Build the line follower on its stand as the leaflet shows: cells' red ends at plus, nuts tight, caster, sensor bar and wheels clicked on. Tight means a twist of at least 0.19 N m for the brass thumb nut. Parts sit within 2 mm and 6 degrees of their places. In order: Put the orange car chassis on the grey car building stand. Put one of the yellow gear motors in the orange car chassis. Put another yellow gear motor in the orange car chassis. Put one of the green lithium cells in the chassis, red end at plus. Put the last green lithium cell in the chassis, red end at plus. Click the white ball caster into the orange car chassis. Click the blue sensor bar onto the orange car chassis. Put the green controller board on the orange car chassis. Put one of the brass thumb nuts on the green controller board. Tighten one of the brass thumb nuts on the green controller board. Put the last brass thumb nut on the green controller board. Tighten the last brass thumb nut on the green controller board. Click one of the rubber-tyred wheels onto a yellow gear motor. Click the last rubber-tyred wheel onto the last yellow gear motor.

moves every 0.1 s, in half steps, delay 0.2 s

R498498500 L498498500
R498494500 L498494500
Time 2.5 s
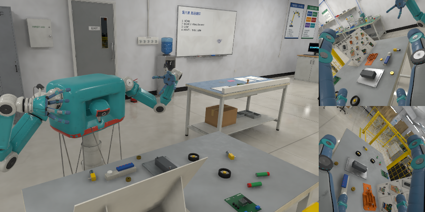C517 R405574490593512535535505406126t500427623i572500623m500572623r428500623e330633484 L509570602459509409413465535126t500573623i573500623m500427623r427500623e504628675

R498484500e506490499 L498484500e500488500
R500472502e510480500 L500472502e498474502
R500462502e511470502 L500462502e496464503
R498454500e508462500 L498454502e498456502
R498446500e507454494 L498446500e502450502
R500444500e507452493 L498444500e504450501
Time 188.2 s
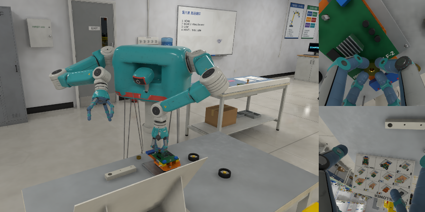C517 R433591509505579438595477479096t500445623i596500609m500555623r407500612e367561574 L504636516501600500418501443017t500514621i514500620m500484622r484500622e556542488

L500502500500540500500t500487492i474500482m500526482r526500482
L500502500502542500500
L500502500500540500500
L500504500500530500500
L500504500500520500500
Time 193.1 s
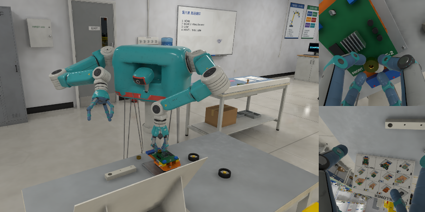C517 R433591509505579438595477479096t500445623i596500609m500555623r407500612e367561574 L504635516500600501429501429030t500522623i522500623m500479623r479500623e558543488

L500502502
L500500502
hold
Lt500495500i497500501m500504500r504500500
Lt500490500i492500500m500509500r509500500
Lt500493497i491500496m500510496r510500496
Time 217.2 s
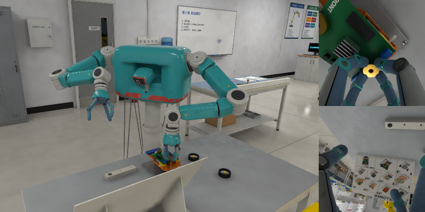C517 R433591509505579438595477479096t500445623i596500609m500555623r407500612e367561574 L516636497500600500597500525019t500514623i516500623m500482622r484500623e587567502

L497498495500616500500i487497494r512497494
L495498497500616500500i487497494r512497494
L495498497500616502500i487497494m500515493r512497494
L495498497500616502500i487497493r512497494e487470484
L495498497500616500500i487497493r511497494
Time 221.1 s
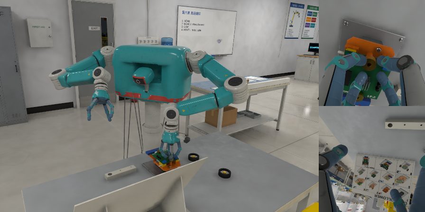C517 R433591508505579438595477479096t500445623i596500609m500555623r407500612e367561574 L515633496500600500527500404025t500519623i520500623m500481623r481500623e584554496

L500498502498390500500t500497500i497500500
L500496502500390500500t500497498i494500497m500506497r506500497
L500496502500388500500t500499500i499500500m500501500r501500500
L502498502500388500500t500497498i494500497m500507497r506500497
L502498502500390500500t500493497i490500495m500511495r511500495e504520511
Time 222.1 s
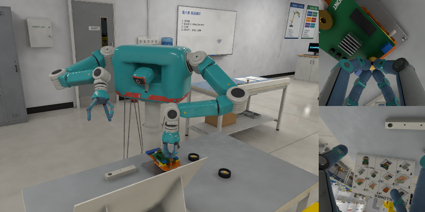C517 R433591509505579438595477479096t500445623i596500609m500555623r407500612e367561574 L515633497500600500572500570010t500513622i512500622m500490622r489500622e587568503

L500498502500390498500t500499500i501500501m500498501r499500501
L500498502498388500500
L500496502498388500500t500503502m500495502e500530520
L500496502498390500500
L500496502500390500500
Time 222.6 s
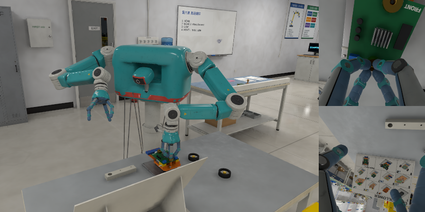C517 R433591509505579438595477479096t500445623i596500609m500555623r407500612e367561574 L515633497500600500476500597010t500512623i512500623m500488623r488500623e587577509

L503498504500390500500
L502498502500390498500
L500500502500404498500e491530524
L500506502498444500500
L500510502498480500500
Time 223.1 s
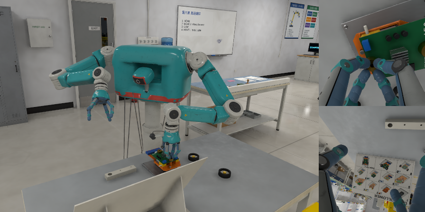C517 R433591509505579438595477479096t500445623i596500609m500555623r407500612e367561574 L515633497500600501406500534012t500513623i513500623m500487623r488500623e585586516

hold
hold
hold
L502508500500528500500r499500501
L502510500500566500500
L502510500500590500500
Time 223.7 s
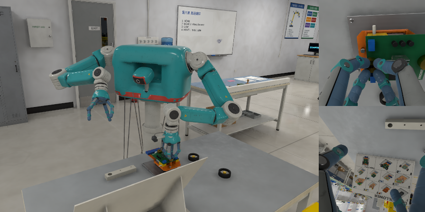C517 R433591509505578438595477479096t500445623i596500609m500555623r407500612e367561574 L515633497500600500405500532012t500513623i513500623m500488623r488500623e585586516

L502512500502596500500m500499501r498500501
L502512498502596500500
L502512498500594500500
L500510500500594502500m500499502r498500502
L500510500502596502500m500498502
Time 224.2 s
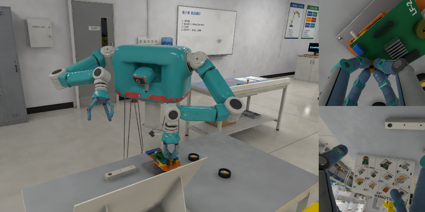C517 R433591509505578438595477479096t500445623i596500609m500555623r407500612e367561574 L515634497501600500453500588011t500513623i513500623m500488622r488500622e587579510

L500512498502596500500
L502512498500596500500m500497502
L502512500500596500500m500496503
L502510498502596500500r498500503
L502512498502596500500m500495503
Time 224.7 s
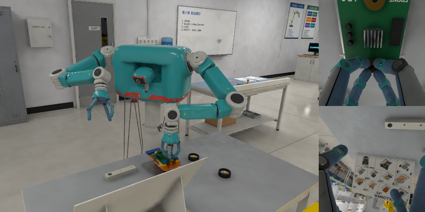C517 R433591509505578438595477479096t500445623i596500609m500555623r407500612e367561574 L515634497500600499536500593010t500513623i513500623m500489622r487500622e587571505

L502512498502594502500m500494503
L502512500502594502500m500493503
L500512500502596500500m500492503r496500503
L500512498502596500500i499500500m500492504r495500503
L500510498502596500500m500491504r494500503
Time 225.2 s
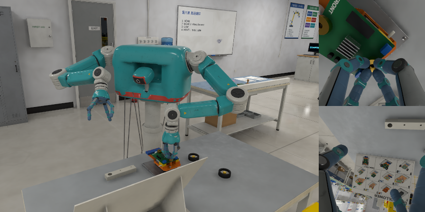C517 R433591509505578438595477479096t500445623i596500609m500555623r407500612e367561574 L516634497500600500594500533009t500513623i514500623m500490622r489500622e586565501

L500512500500596500500
L500512498500596500500i498500500m500490504r493500504
L500510498502596500500r492500504
L500512498502596500500i497500499m500489504
L500512498500596500500m500489504r491500504
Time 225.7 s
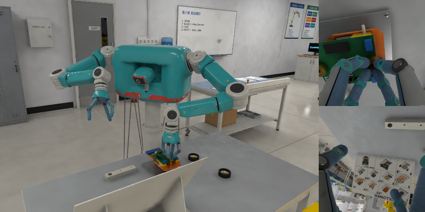C517 R433591509505578438595477479096t500445623i596500609m500555623r407500612e367561574 L516634497500600500586500449010t500513623i514500624m500490622r490500622e585559498

L500510498500594500500i496500499m500488504r490500504
L500510498500594500500r489500504
L499512496500596500500r488500504
L499512496500596500500i495500498m500488504
L499510496500596502500m500488505r487500505
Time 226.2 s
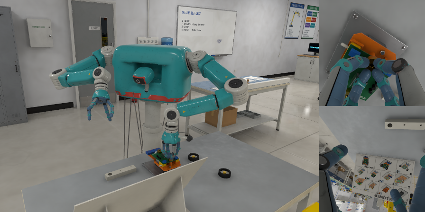C517 R433591509505578438595477479096t500445623i596500609m500555623r407500612e367561574 L516634497500600501517500402011t500513623i515500624m500488622r490500622e583554496

L499510496500596502500i495500498
L497510496500596502500i494500498r487500505
L500510498500596500500
L500512500500594500500i493500498r490500503
L502512500500574500500r505500498
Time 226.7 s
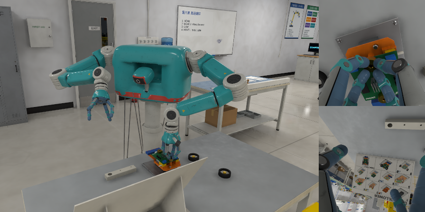C517 R433591509505578438595477479096t500445623i596500609m500555623r407500612e367561574 L515634497500600501436501423014t500513623i514500624m500485623r483500625e581549493

L502512500498538502500i493500497m500492504r509500497
Lm500493504
Lr505500498
L502512500500502500500i493500496m500494504
hold
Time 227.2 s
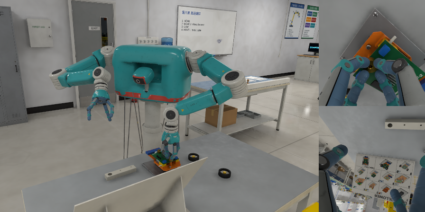C517 R433591509505578438595477479096t500445623i596500609m500555623r407500612e367561574 L515634497500600500410500456015t500513623i514500624m500485623r485500624e580547493

Li492500496m500495504
L502494500
L502488500i492500496m500496504
L502488500500474502500i497500498m500499501
L502490502500428502500i504500501m500505497
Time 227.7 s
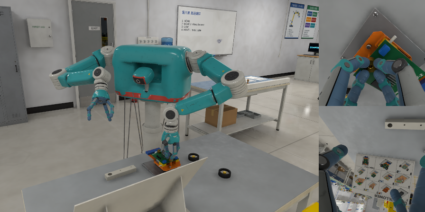C517 R433591509505579438595477479096t500445623i596500609m500555623r407500612e367561574 L515633497501600500410501456018t500513623i509500622m500482626r487500623e580546493

L502494502500396500500i505500502m500506496
L500496502498386500500i505500502
L500498500498382498500
L500498502500382500500
L500496502498382500500
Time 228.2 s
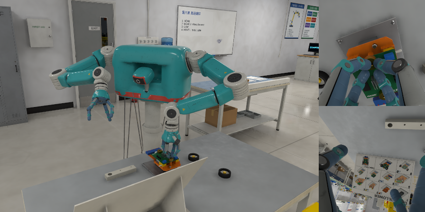C517 R433591508505579438595477479096t500445623i596500609m500555623r407500612e367561574 L516632497500600500467500406013t500513623i512500622m500487623r487500623e583551495

L502496502498382498500
L500498502500382500500
L500498500500384500500
L500496500498384498500
L500496502498382498500
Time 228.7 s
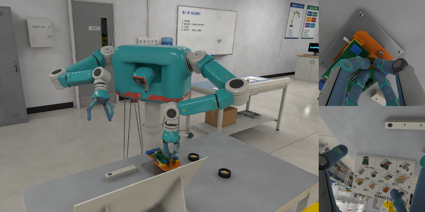C517 R433591509505579438595477479096t500445623i596500609m500555623r407500612e367561574 L516632497500600500569500427013t500513623i513500623m500487623r487500623e585558498

L501498504498382500500e504522511
L500498502498382500500
L502496500498382500500
L502496502500382500500
L500498502500382500500
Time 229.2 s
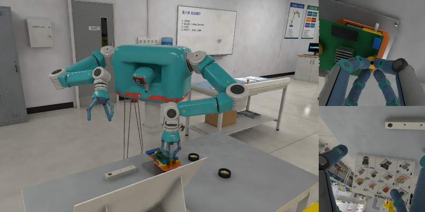C517 R433591509505579438595477479096t500445623i596500609m500555623r407500612e367561574 L516632497501600500596499527013t500513623i513500623m500487623r487500623e586565501

L500498502498384498500
L500498502498384498500
L500496502498382500500
L502496502498382500500
L500496502498384500500e498530521
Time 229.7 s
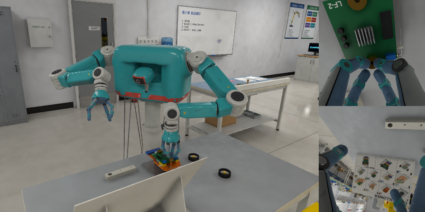C517 R433591509505579438595477479096t500445623i596500609m500555623r407500612e367561574 L516632497501600501520499598013t500513623i513500623m500487623r487500623e587574507

L500498502498384498500
L500498502500382498500
L500498502498382500500
L502496502498382500500e494536530
L502502502498410498500
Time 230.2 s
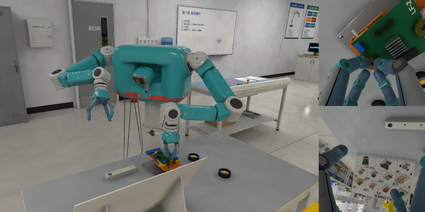C517 R433591508505579438595477479096t500445623i596500609m500555623r407500612e367561574 L516632497501600501416500554013t500513623i513500623m500487623r487500623e586583514

L500512502500456498500
L500514502500488500500
hold
Li500500501
hold
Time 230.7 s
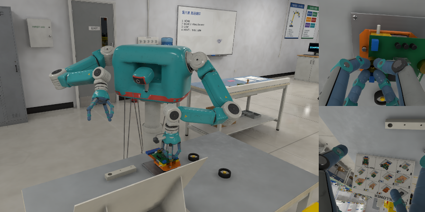C517 R433591509505578438595477479096t500445623i596500609m500555623r407500612e367561574 L516634497500600501401500515013t500513623i513500622m500487623r487500623e585588517

hold
L500506502500522500500i501500501r500500501
L500508502500560500500
L500510502502588500500
L500512500502598500500
L500512500502598500500i501500502
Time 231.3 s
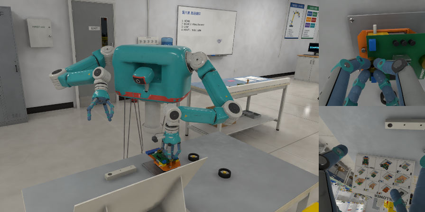C517 R433591509505578438595477479096t500445623i596500609m500555623r407500612e367561574 L516634497501600501413500549013t500513623i512500623m500487623r487500623e586584514

L502510502502598500500i502500502
L502512502502600500500
L502512502502600500500
L504512501502598500500i503500502
L504512499502598500500r501500501
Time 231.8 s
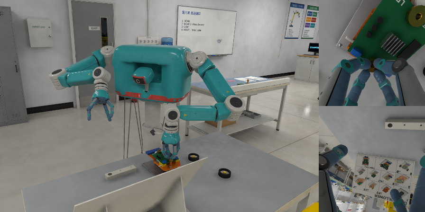C517 R433591509505578438595477479096t500445623i596500609m500555623r407500612e367561574 L515634497501600500476500597013t500513623i511500623m500487623r487500623e586576508

L504512499502598500500i504500502
L504512499502598500500
L504512497502600500500
L502512498502600500500
L502512498502598500500
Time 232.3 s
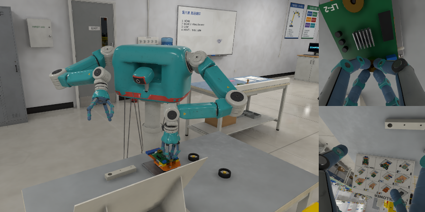C517 R433591509505578438595477479096t500445623i596500609m500555623r407500612e367561574 L516634497501600500567499574013t500513623i513500623m500487623r488500623e586569504

L504512499502598500500
L504512497502598500500r498500501
L504512497500598500500i503500503r497500502
L504512497500598500500
L504512497500600500500r496500502
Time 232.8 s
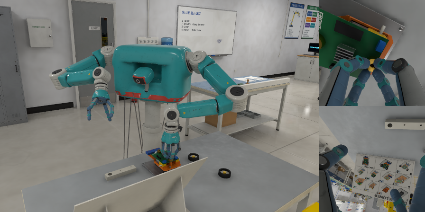C517 R433591509505578438595477479096t500445623i596500609m500555623r407500612e367561574 L515634497501600500600499503013t500513623i513500623m500487623r490500623e586563500

L504512497500600500500r495500502
L504512497500598500500
L503512495500598500500i502500502
L503510495500598500500r494500502
L501510496500598500500
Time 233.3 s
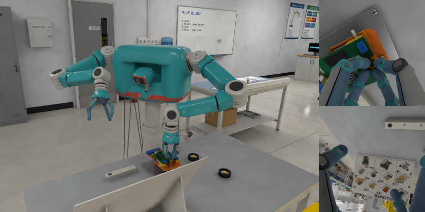C517 R433591509505578438595477479096t500445623i596500609m500555623r407500612e367561574 L516634497500600500565500424013t500513623i513500623m500487623r489500623e584557497

L501510494500598500500r493500502
L501512494500600502500
L501512496500600502500
L501510496500598502500
L499510496500598502500r494500503
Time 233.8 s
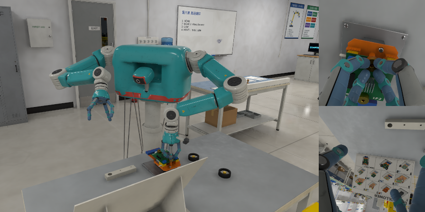C517 R433591509505578438595477479096t500445623i596500609m500555623r407500612e367561574 L516634497501600501480501402013t500513623i513500623m500487623r488500623e582552495

L499510496500598502500
L497510496500598502500i503500503r495500503
L497510496502584502500
L497510496502548500500i504500503
L498510498
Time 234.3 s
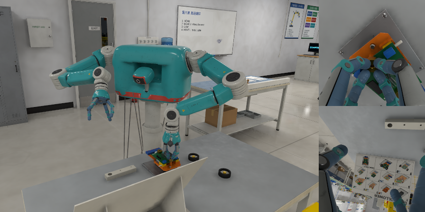C517 R433591509505578438595477479096t500445623i596500609m500555623r407500612e367561574 L516634497501600500412501452013t500513623i511500623m500487623r487500623e580547493

L498510498500504502500
Li506500503
hold
L500496498500500500500i507500503r496500503
L498488498r497500503
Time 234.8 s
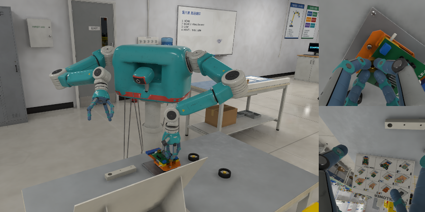C517 R433591509505578438595477479096t500445623i596500609m500555623r407500612e367561574 L516634497500600501407501464013t500513623i511500623m500487623r486500623e580546493

L498486500498484500500i504500501
L501488504498438500500i498500498r503500498
L501494504498398500500r504500497
L500496502498384498500i497500498
L500498500500382498500
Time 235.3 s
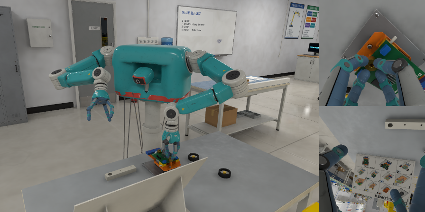C517 R433591509505579438595477479096t500445623i596500609m500555623r407500612e367561574 L516632497500600500422500438013t500513623i515500625m500487623r485500625e581548493

L500498500500380500500
L500496502498380500500
L501496504498380500500
L500498502498380500500
L500498500498380498500
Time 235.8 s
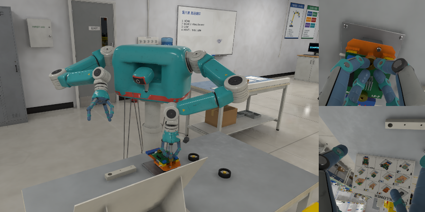C517 R433591509505579438595477479096t500445623i596500609m500555623r407500612e367561574 L516632497501600500520500402013t500513623i513500623m500487623r487500623e584554496

L500498500500380498500
L500496502498380500500
L501496504498380500500e506522511
L501496504498380500500
L500498500498380500500
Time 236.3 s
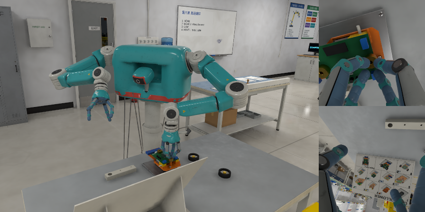C517 R433591509505579438595477479096t500445623i596500609m500555623r407500612e367561574 L516632496501600500597499475013t500513623i513500623m500487623r487500623e585561499

L500498500498380500500
L502498502500380500500
L500496502500382500500
L500496502498380498500
L500498502498380498500
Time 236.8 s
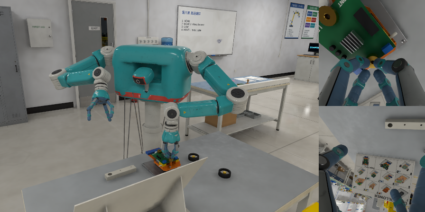C517 R433591509505579438595477479096t500445623i596500609m500555623r407500612e367561574 L516632497501600501565499576013t500513623i513500623m500487623r487500623e587569504

L500498502498380500500e500530520
L500496502498382500500
L500496502498380500500
L500498502498380498500
L500498502498380498500
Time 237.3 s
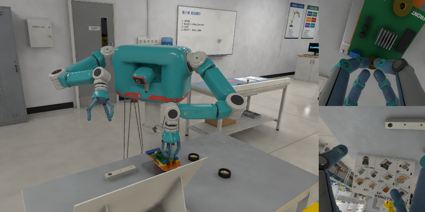C517 R433591509505579438595477479096t500445623i596500609m500555623r407500612e367561574 L515632496501600501460499592013t500513623i513500623m500487623r487500623e587578510

L500498502498382500500
L500500502498400500500e491532526
L500510502500444498500
L500514502500482498500
L500508502
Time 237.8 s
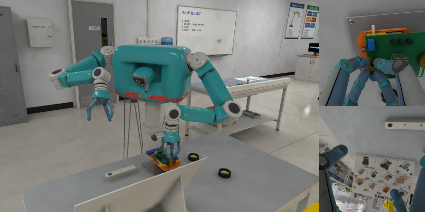C517 R433591509505579438595477479096t500445623i596500609m500555623r407500612e367561574 L515633496500600500401500516013t500513623i513500623m500487623r487500623e584588517

L500504502
hold
Lm500500501r500500501
L500504502500516502500
L500508502500552502500
L500510500500584500500
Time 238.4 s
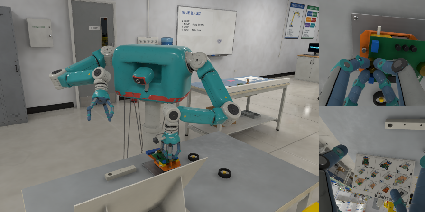C517 R433591509505579438595477479096t500445623i596500609m500555623r407500612e367561574 L515634497501600500401501517013t500513623i513500623m500487623r488500623e584587517

L500510500502596500500
L500512500502598502500r499500501
L500512500502600502500
L500510500502600502500
L502510498502598500500
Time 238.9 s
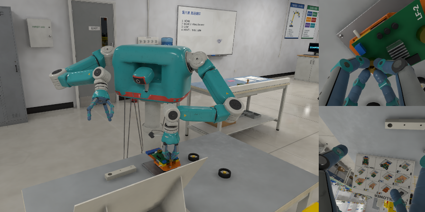C517 R433591509505578438595477479096t500445623i596500609m500555623r407500612e367561574 L515634497501600500446500584012t500513623i513500623m500488623r487500623e586580511

L502512498502598500500
L502512500502598502500m500499502r499500502
L502510500502600502500m500498502r499500502
L502512500502600500500m500497502
L502512498502598500500m500496502
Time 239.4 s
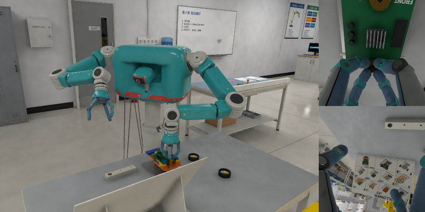C517 R433591509505578438595477479096t500445623i596500609m500555623r407500612e367561574 L515634497501600500532500595010t500513623i513500623m500490622r488500623e586572506

L502512498502598502500
L502512498502598502500m500494503
L502510498502600500500t500499500r496500503
L502510498502600500500m500493503
L502512498502598500500m500492503r495500503
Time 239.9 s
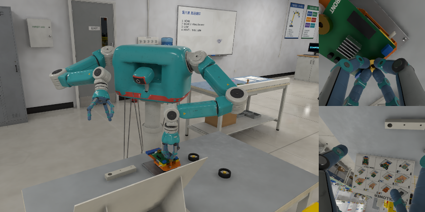C517 R433591509505578438595477479096t500445623i596500609m500555623r407500612e367561574 L515634497501600500597499525010t500513623i513500623m500490622r490500622e586566501

L502512498502598500500m500492504
L501510496502598500500i499500500m500491504r493500504
L499510496502598500500r492500504
L499512496502598500500m500490504
L499512496502600500500t500499499i498500499r490500504
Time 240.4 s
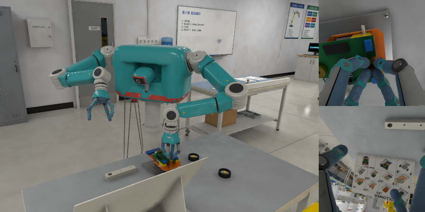C517 R433591509505578438595477479096t500445623i596500609m500555623r407500612e367561574 L515634497501600500585499448010t500513623i514500624m500490622r491500622e584560498

L499510496500600500500i497500499m500489504
L499510496500598502500r489500504
L499510494500598502500t500499500m500488505r488500505
L499510494500598500500i496500499r487500505
L499510494500600500500m500488505r487500505
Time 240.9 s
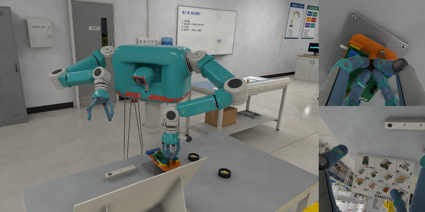C517 R433591509505578438595477479096t500445623i596500609m500555623r407500612e367561574 L516634497501600500512500401010t500513623i515500624m500489622r491500622e583554496

L499512496502600500500i495500499r487500505
L500512498500598500500t500501500
L500510498500598500500i494500498r487500505
L500510498500598502500
L500510498502590502500i494500497r487500504
